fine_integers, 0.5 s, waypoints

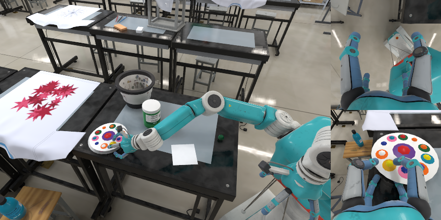R 741 -561 840, 59 -59 -55, -77 -22 -60, 46, tips 0 -30 123, 30 0 123, 0 30 122, -30 0 123. L 417 -34 1050, 0 0 -100, 0 -100 0, 126, tips 0 73 123, 73 0 123, 0 -73 123, -73 0 123. Camera 803 6 1563, -35 -64 -68, -88 47 1
74136,-56065,83988,-19431,19616,-14883,4621,0,-2981,12301,2981,0,12265,0,2981,12215,-2957,0,12321,41709,-3383,104965,31413,6,-13,12610,0,7273,12311,7279,0,12308,0,-7279,12309,-7280,0,12308

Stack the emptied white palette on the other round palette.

74604,-56607,84081,-19949,20106,-13430,7514,0,-3920,12296,3911,0,12326,0,5037,12244,-3978,0,12326,41701,-3426,104984,31416,15,-3,12610,0,7273,12311,7279,0,12308,0,-7279,12309,-7280,0,12308
